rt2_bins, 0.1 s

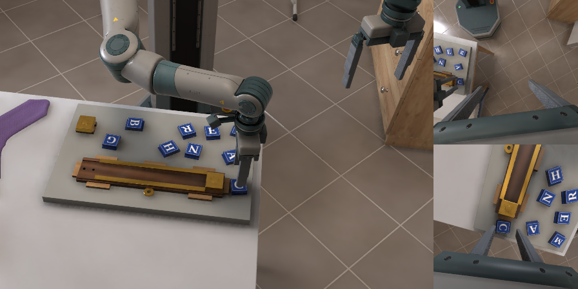R 721 -56 82, -1 -1 -100, -97 22 1, 57. L 700 258 318, 0 0 -100, 0 100 0, 128. Base. Camera 1513 -417 1133, -63 23 -74, 28 96 6

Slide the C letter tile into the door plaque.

0 129 129 127 128 128 130 141 128 128 128 128 128 128 0 128 128 128
